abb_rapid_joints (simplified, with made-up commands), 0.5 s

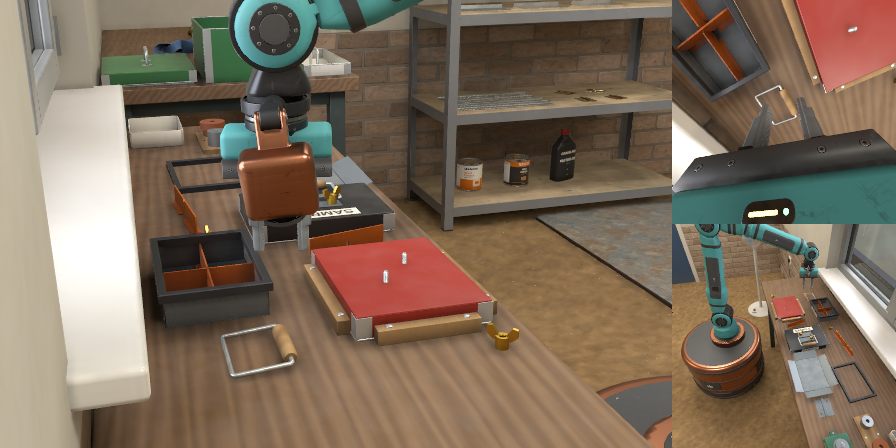R joints 28 2 111 -1 67 -84, 580 -276 114, -1 -1 -100, -83 55 0, 36. Camera 990 430 421, -53 -78 -34, -82 57 -1
MoveAbsJ [27.8,1.8,111.3,-0.6,66.9,-84.1], v10, fine, tool0;
g_MoveTo 35.8;

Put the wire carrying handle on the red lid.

MoveAbsJ [24.1,4.3,115.1,0.2,60.6,-94.5], v150, fine, tool0;
